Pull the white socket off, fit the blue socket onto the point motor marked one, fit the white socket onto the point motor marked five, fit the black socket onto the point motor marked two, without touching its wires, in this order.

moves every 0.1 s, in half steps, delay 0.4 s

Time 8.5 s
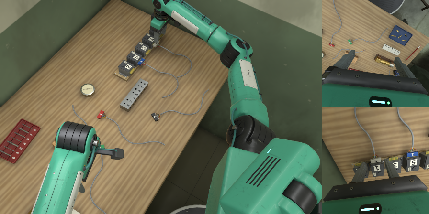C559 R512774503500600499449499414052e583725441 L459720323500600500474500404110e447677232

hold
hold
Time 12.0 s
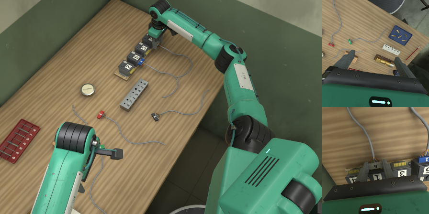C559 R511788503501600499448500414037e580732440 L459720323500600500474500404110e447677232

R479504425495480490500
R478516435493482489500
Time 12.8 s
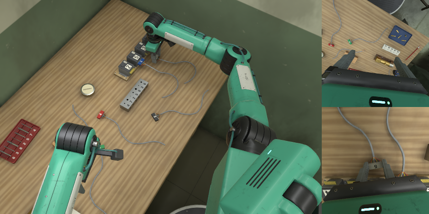C559 R509793485511599495461500408037e584733439 L459720323500600500474500404110e447677232

hold
R501498496500500500515
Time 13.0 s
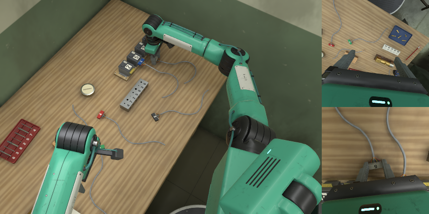C559 R509795485512599495461500408037e583734439 L459720323500600500474500404110e447677232

hold
hold
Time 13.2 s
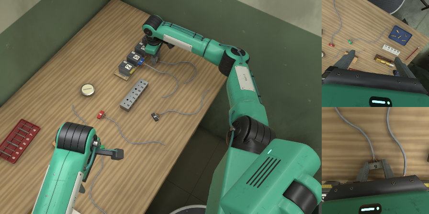C559 R509795485512599495461500408037e583734439 L459720323500600500474500404110e447677232

hold
R502494499
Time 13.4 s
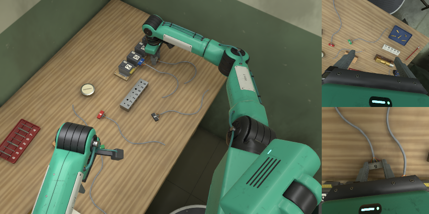C559 R509795485512599495461500408038e583734439 L459720323500600500474500404110e447677232

R502478499
R502460499
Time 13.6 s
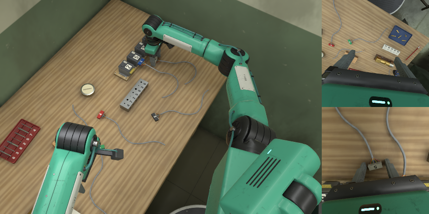C559 R509795485512599495461500408052e583734439 L459720323500600500474500404110e447677232

R501446496
R498440493
R483442487501504502500
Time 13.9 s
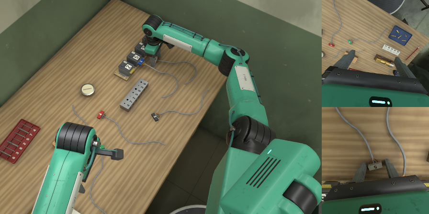C559 R509795485512599495461500408052e583734439 L459720323500600500474500404110e447677232

R465454477502510507500
R446468465505514512500
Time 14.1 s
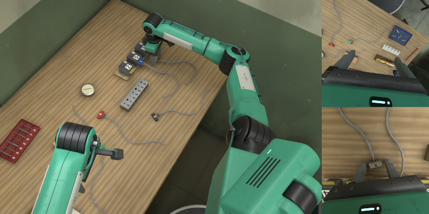C559 R509791485512599495461500408052e583733439 L459720323500600500474500404110e447677232

R435480458507518512500
R448486466505514510500
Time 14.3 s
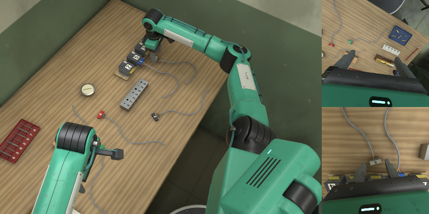C559 R509785485511599495461500408052e584731440 L459720323500600500474500404110e447677232

R465490477504510507500
R483494487
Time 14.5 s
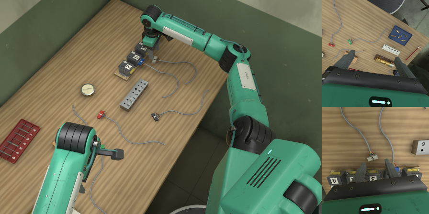C559 R505780483509600496458500409052e582730440 L459720323500600500474500404110e447677232

hold
hold
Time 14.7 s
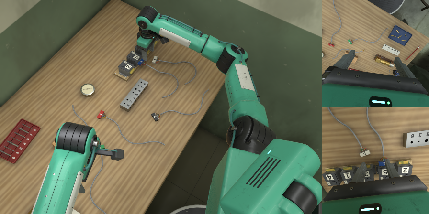C559 R498778479504600498452500412052e580732440 L459720323500600500474500404110e447677232

hold
hold
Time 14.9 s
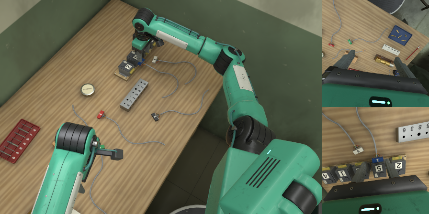C559 R493777476501600500449501414052e578734439 L459720323500600500474500404110e447677232

R502512499
R502528499
